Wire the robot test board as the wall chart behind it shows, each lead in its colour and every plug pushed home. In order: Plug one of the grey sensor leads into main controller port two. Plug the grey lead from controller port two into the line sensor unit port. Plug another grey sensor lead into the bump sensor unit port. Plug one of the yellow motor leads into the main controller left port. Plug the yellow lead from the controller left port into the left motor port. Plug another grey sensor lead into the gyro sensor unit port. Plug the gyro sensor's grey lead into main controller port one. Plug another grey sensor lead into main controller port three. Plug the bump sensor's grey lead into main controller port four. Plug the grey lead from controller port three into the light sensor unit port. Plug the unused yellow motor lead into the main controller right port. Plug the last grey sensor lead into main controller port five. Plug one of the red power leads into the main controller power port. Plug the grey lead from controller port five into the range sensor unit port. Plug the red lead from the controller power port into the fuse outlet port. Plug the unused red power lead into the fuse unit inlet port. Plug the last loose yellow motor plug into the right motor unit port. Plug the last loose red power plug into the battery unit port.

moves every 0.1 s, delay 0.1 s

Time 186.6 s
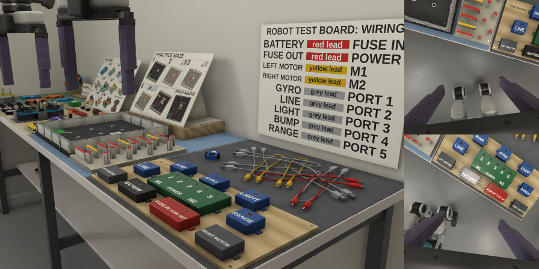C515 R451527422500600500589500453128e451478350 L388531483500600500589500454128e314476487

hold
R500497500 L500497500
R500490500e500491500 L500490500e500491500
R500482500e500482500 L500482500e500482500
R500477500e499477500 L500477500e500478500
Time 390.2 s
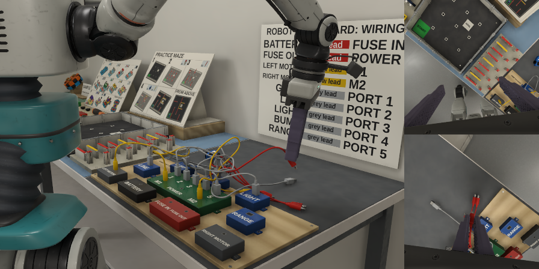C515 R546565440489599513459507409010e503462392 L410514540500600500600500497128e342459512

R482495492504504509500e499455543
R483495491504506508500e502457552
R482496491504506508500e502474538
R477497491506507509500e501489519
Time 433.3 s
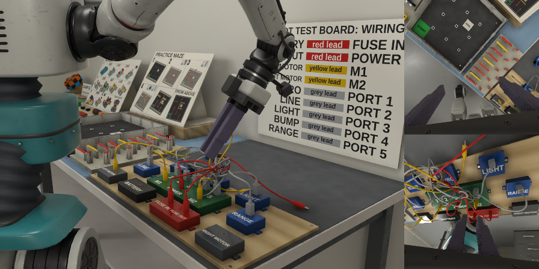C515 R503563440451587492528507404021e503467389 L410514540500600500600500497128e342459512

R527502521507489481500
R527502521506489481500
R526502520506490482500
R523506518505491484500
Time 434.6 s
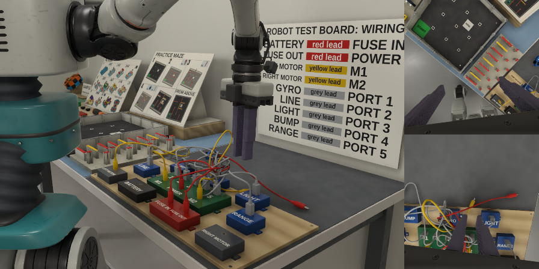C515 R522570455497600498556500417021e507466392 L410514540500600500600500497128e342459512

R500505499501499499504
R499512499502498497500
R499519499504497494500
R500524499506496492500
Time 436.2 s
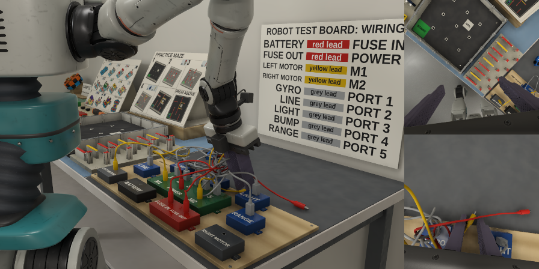C515 R525591458527594521562500422025e508477388 L410515540500600500600500497128e342459512

R501504501501500500500
hold
hold
hold
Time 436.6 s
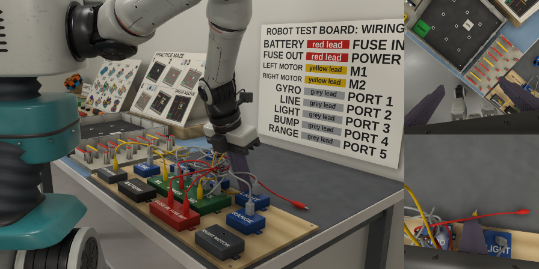C515 R525591457528594522562500422000e508477387 L410514540500600500600500497128e342459512

hold
R501501501500500501525e503495505
R500498500e502489507
R500497500e501489506
R502496500e501491506
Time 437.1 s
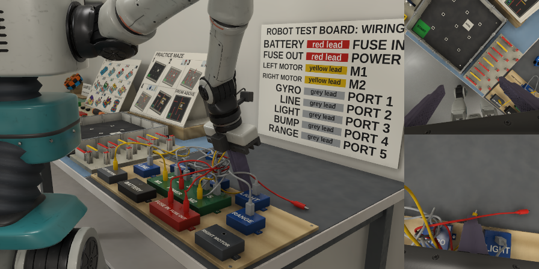C515 R525590458527594522562500422006e508474389 L410515540500600500600500497128e342459512

R502497501
hold
hold
R500500499
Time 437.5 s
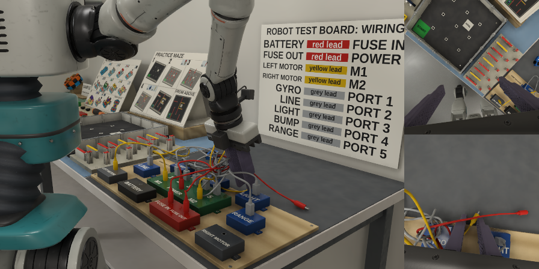C515 R526589458527594522562500422025e508472391 L410514540500600500600500497128e342459512

hold
hold
hold
R504500499
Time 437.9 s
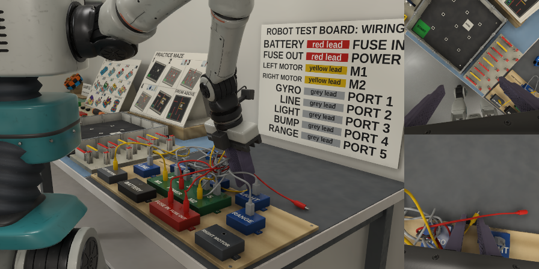C515 R526589458527594522562500422025e508472390 L410514540500600500600500497128e342459512

R507501497
R505505497
R501508499
R500507500
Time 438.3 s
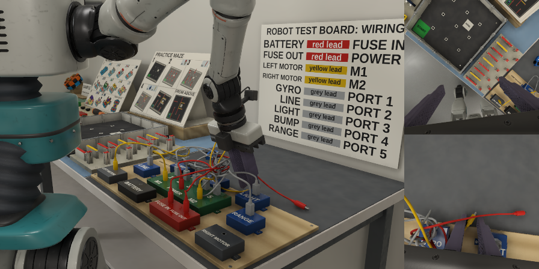C515 R528590457527594522562500422025e508472391 L410514540500600500600500497128e342459512

R500506500
hold
hold
hold
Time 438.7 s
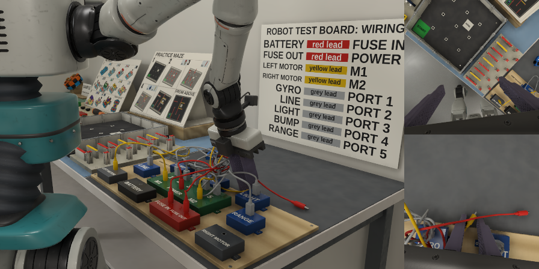C515 R528592457527594522562500422025e510474391 L410514540500600500600500497128e342459512

R499500500500500500475
hold
R500500500
hold
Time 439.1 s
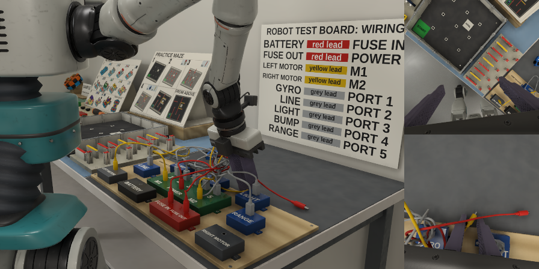C515 R527592457527594522562500422025e510474391 L410514540500600500600500497128e342459512

hold
hold
hold
hold
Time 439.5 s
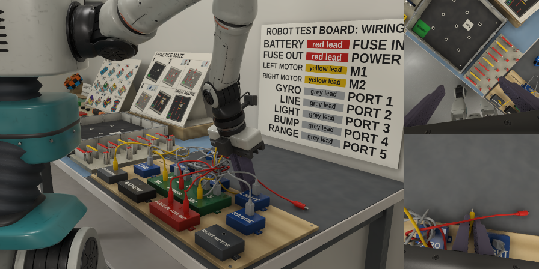C515 R527592457527594522562500422010e509474391 L410514540500600500600500497128e342459512

R500498499498500502500
R499495498496499504500
R497490497494500508500
R495484496491501511500
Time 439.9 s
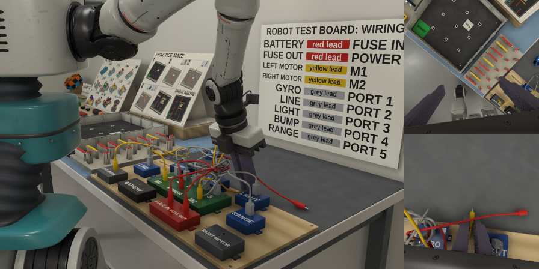C515 R527591456524595519563500422010e511471394 L410514540500600500600500497128e342459512

R493480496490502512500e500462536
R491478497491503512500e495475520
R495476497494508510500e490489498
R500474496497514507500e487495488
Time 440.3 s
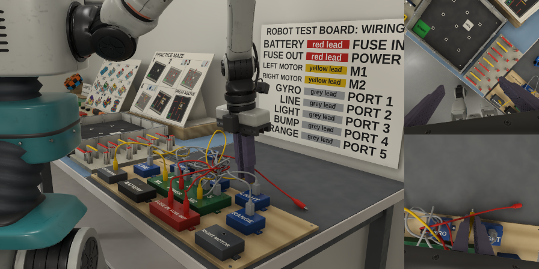C515 R525583455508600505561499420010e510456407 L410515540500600500600500497128e342459512

R505476496499518503500e486494488
R509480495500520501500
R513486494500522499500
R515490494501522496500
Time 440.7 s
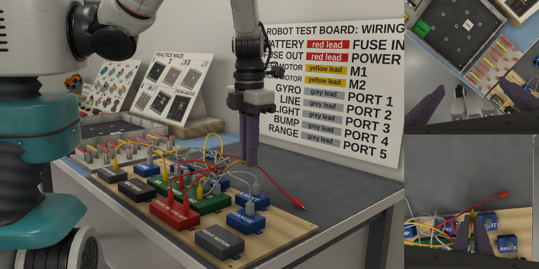C515 R526573453503600501542500409010e504453402 L410514540500600500600500497128e342459512

R516495493501522494500
R518499491501521494500e497497501
R522502489500518493500e500500500
R525503489500515493500
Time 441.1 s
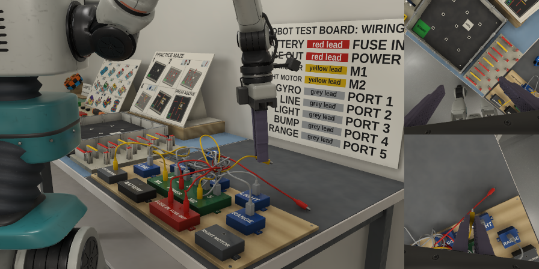C515 R534570449510600500506500400010e502450402 L410515540500600500600500497128e342459512

R529504488499513494500
R533503487499511495500
R537503486499509495500
R540502485499508494500
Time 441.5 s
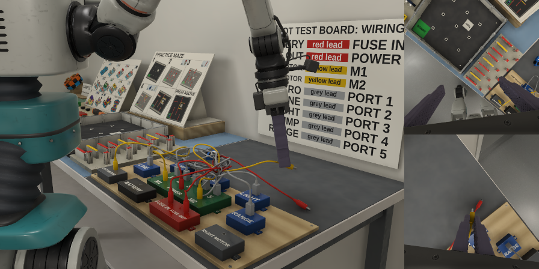C515 R547571444518598497485499401010e504450404 L410515540500600500600500497128e342459512

R538502487499506495500
R534501488499504495500e509504508
R525501491e507502508
R516500494499501498500e504502504
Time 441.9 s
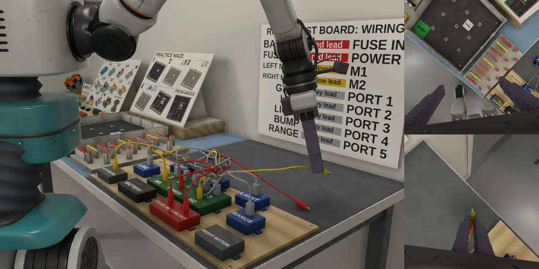C515 R563572438525597493475500403010e508453407 L410514540500600500600500497128e342459512

R508500497
hold
hold
hold
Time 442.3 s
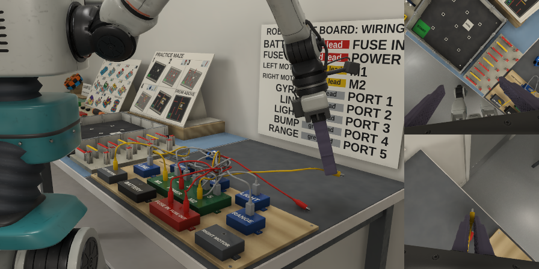C515 R568572437527596492474499403010e509454408 L410515540500600500600500497128e342459512

hold
hold
hold
R499497498501501502500
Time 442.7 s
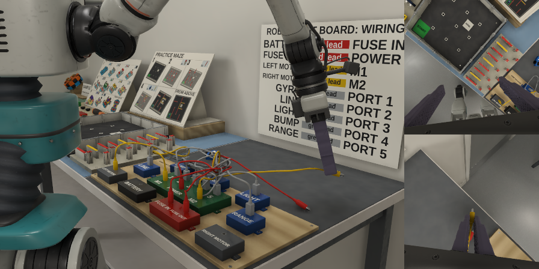C515 R567572437527596492474499403010e509454408 L410514540500600500600500497128e342459512

R496493496502501506500
R491488494503500511500
R488483491504500516500
R485480489506500520500
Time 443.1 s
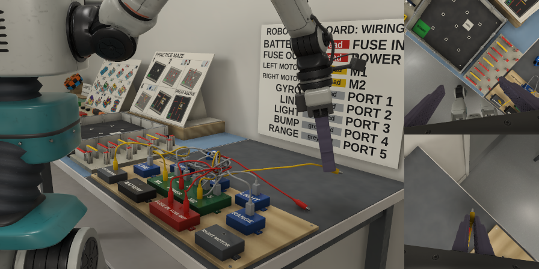C515 R565569435518598495474500404010e507455403 L410514540500600500600500497128e342459512

R482478488507500523500
R481479486506500523500
R481481485506499522500
R482483483505497522500
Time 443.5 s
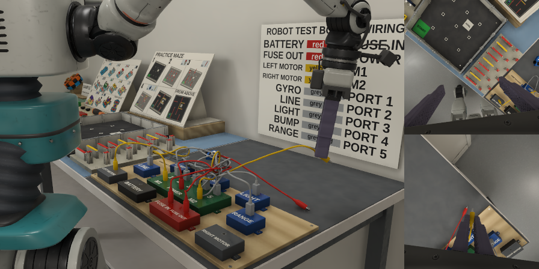C515 R558560429486599504473500404010e507462395 L410514540500600500600500497128e342459512

R482485481504493522500
R481489480504488522500
R479492479503484522500
R478496478501482522500
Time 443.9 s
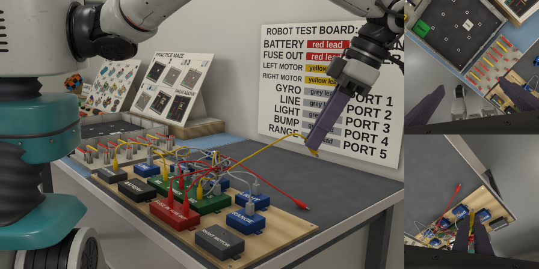C515 R550553421453588509484501401010e513470397 L410515540500600500600500497128e342459512

R477500478499482520500
R475505479498485518500
R472509480498488516500
R468515480499493514500
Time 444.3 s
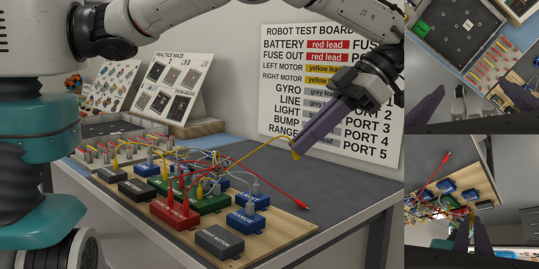C515 R540553412428569494509500400010e520478403 L410515540500600500600500497128e342459512

R465520481498497511500
R462524482498500509500
R460527483499500508500
R462527486499500506500
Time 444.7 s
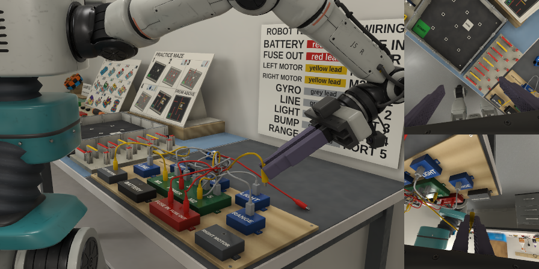C515 R524562404417555488515500401010e520481400 L410514540500600500600500497128e342459512

R467524488499500504500
R476517491500500503500
R486510495
R494505498
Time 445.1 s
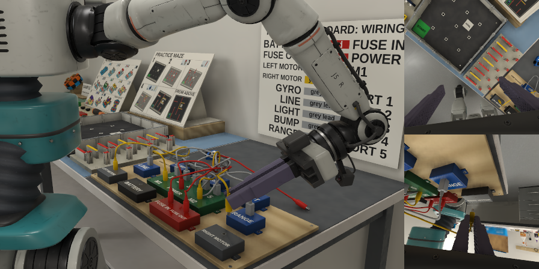C515 R510572398413547487515501401010e518485397 L410514540500600500600500497128e342459512

hold
hold
hold
hold
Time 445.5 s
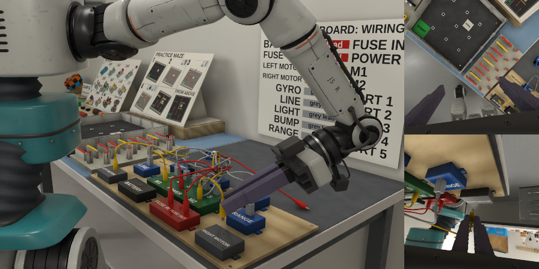C515 R508573398413548487515501401010e518485396 L410515540500600500600500497128e342459512

hold
hold
R501505499
R501511499499499500500
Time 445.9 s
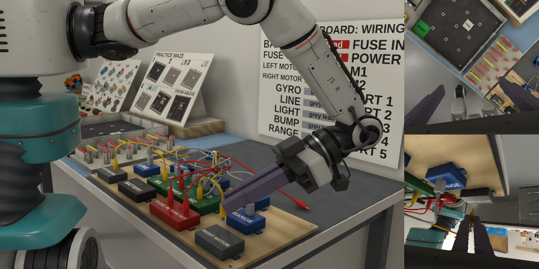C515 R508573398413548487515501401010e518485396 L410514540500600500600500497128e342459512

R501513500
R501512500
R501510500500500500500
R500509500
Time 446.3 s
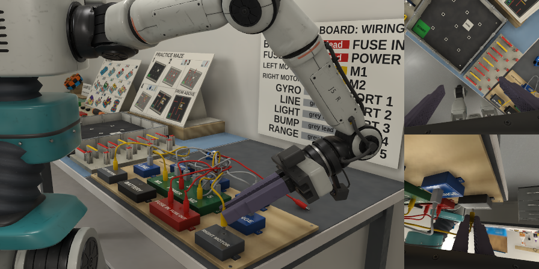C515 R508578397413547486516500401010e520489398 L410515540500600500600500497128e342459512

R500509500
R500509500
R500509500
R500509500
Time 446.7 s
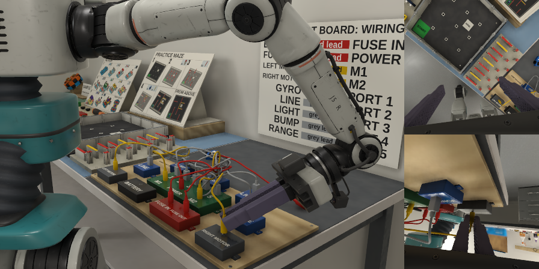C515 R509581397412546486516500401010e521492399 L410514540500600500600500497128e342459512

R500508500
R500509500
hold
hold
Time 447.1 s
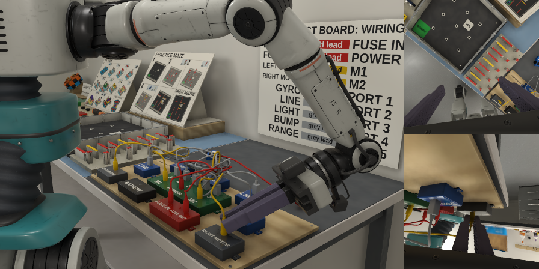C515 R508582397412545486516500401010e522493400 L410515540500600500600500497128e342459512

hold
hold
R500506500
R500502500
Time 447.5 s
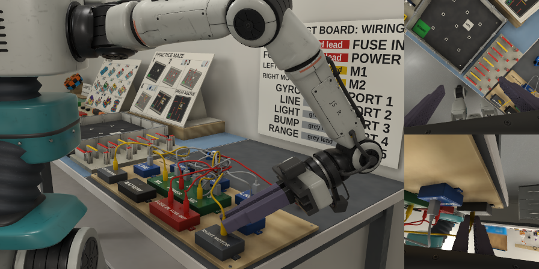C515 R508582397412545486516500401010e522493400 L410515540500600500600500497128e342459512

R500500500
R500498500
hold
hold
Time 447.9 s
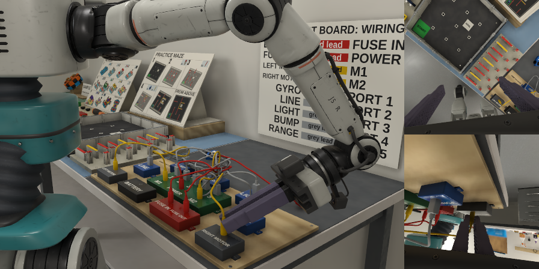C515 R508582397413547486516500401010e521491399 L410514540500600500600500497128e342459512

R500500500
R500501500500500501511
hold
R500502500
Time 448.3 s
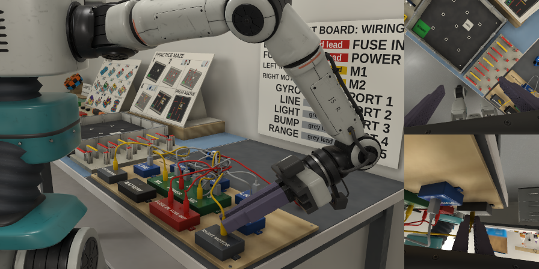C515 R508582397413547486516500401010e521492399 L410514540500600500600500497128e342459512

hold
R501500500
R505497501
R510494501
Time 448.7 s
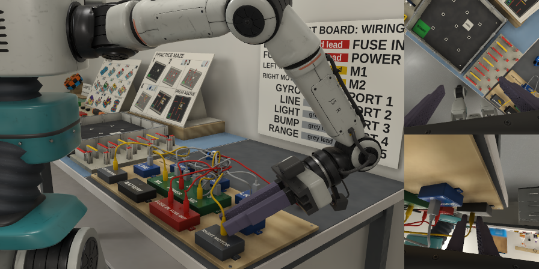C515 R509582397413547486516500401021e521492399 L410514540500600500600500497128e342459512

R519488503
R526481505499500499500
R525474507498501496500
R521469508497501494500
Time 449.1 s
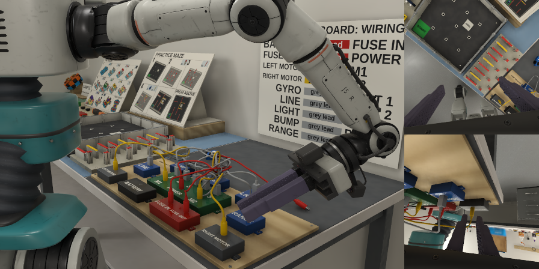C515 R517577399413547486516499401021e523491402 L410514540500600500600500497128e342459512

R515469511495501490500
R512473514493502485500
R513481517492504482500
R515490520492505480500
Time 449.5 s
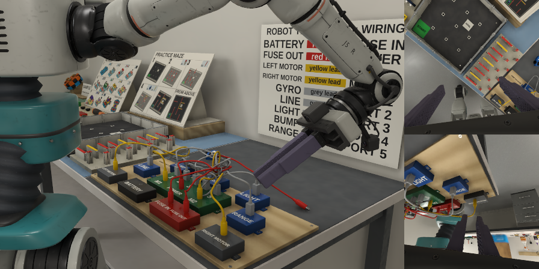C515 R525563404424563483512487401021e519478400 L410514540500600500600500497128e342459512

R515498520492506479500
R515503520492506479500
R516504520494507479500
R516503520495508478500
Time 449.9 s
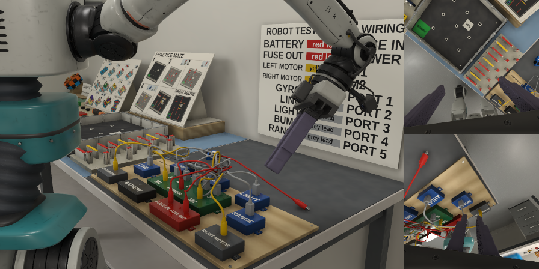C515 R532562414446582479497473404021e513467399 L410514540500600500600500497128e342459512

R516502520495508478500
R516502520496508478500
R517502520498508478500
R517502520499509478500
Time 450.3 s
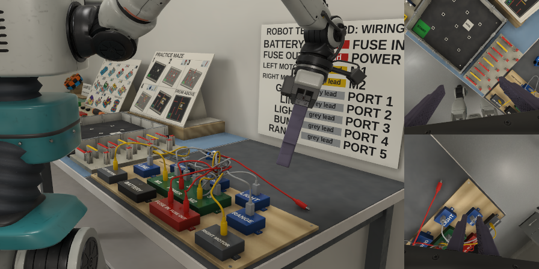C515 R539563423474594478476472407021e507458400 L410515540500600500600500497128e342459512

R517501520499509478500
R517501520500509478500
R516504520501509478500
R516508519502509479500
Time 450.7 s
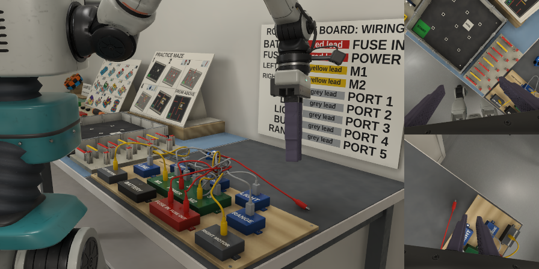C515 R547564432504598478455483412021e504451404 L410514540500600500600500497128e342459512

R514516517502507482500
R510523513503505486500e515502520
R505525509503503492500e517509513
R503523504502502496500e515511510
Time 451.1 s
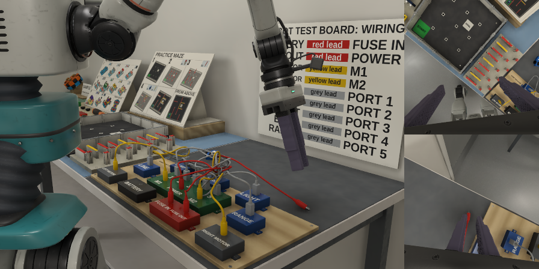C515 R552572438526595480445498416021e507448413 L410514540500600500600500497128e342459512

R502516501e510509505
R501508500500501499500
R500503500
hold
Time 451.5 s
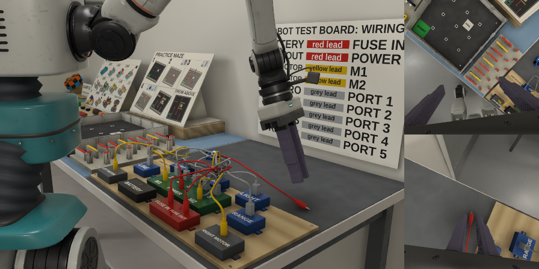C515 R552578439528594481444500417021e512452416 L410514540500600500600500497128e342459512

hold
hold
R500503500501500501500
R501507499502500502500
R501513499502499503500
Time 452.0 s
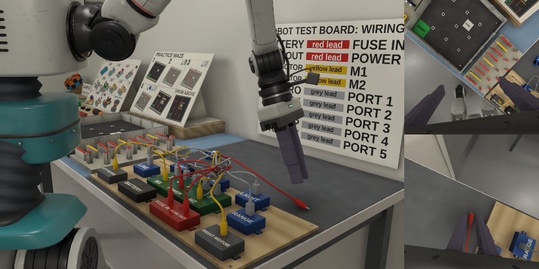C515 R552578439528594481444500417021e513452416 L410514540500600500600500497128e342459512

R501517499502499504500
R500520499502500503500
R500520499
R500516500
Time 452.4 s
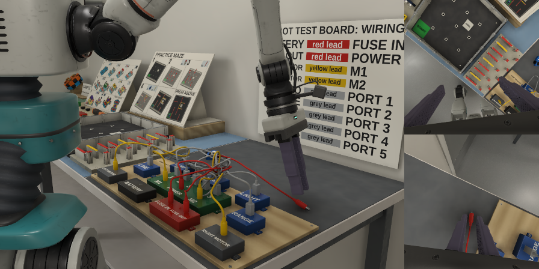C515 R553586438523596484444500417021e516456416 L410514540500600500600500497128e342459512

R501511500
R501505500
hold
hold
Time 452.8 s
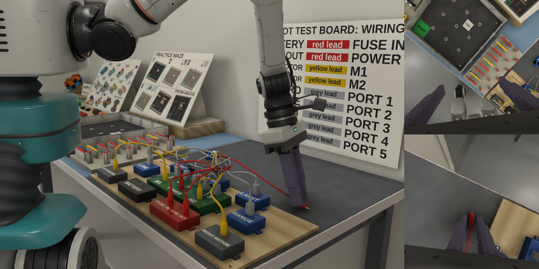C515 R553591439523596484444500417021e519460418 L410514540500600500600500497128e342459512

R499500500500500500479
hold
R500500500
hold
hold
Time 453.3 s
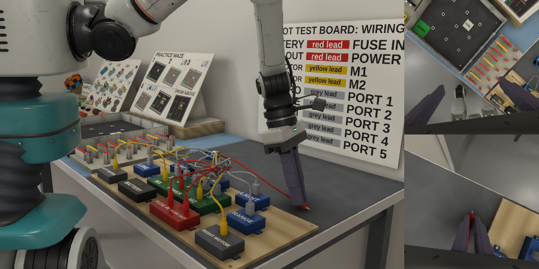C515 R553591438523596484444500417010e519460418 L410514540500600500600500497128e342459512

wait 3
R500496499501500502500
R499491498503500504500
R499484496505500507500
R498477496507501510500
